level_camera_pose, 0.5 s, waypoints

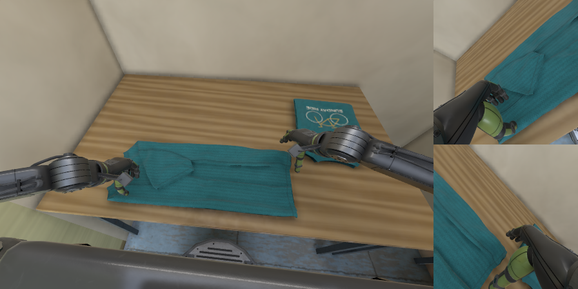R 249 511 325, 0 100 0, -16 0 99, 96, tips 15 -12 123, 21 106 124, 4 106 126, -13 107 122, -28 104 102. L -282 551 237, -2 99 -16, -13 -16 -98, 50, tips 15 -15 124, 21 -79 125, 4 -80 125, -13 -80 122, -27 -82 109. Base. Head 6 54. Camera 629, 0 81 58, 100 0 0
R562628331500600500484500599096t500500500i500500500m500500500r500500500l500500500 L429638309498599484487484402050t500500500i500500500m500500500r500500500l500500500 B500500500 E500500

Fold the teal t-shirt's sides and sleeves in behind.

Rm500500499 L421639316500600495511495401050i500499500
